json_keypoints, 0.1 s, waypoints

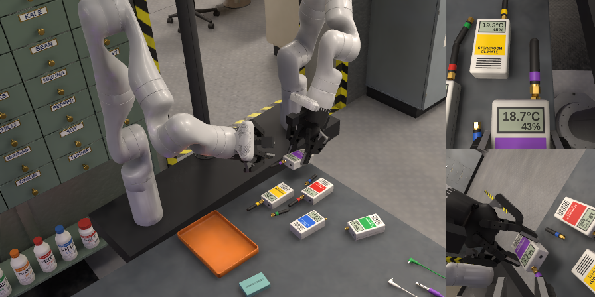R 395 -123 164, 0 82 -57, 47 -51 -72, 24. L 385 7 68, -2 -49 -87, -100 4 0, 44. Camera 1182 -837 971, -65 47 -60, 65 76 -10
{"right": {"points": [394.4, -221.6, 232.7, 384.5, -112.2, 179.6, 405.0, -134.5, 148.0]}, "left": {"points": [387.9, 65.2, 172.3, 353.4, 7.8, 67.7, 417.5, 5.4, 67.5]}}

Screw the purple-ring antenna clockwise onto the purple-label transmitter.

{"right": {"points": [395.2, -223.7, 234.5, 378.8, -117.1, 177.6, 410.5, -134.4, 152.8]}, "left": {"points": [379.8, 45.6, 164.2, 351.5, 6.0, 51.3, 405.4, 3.6, 51.5]}}
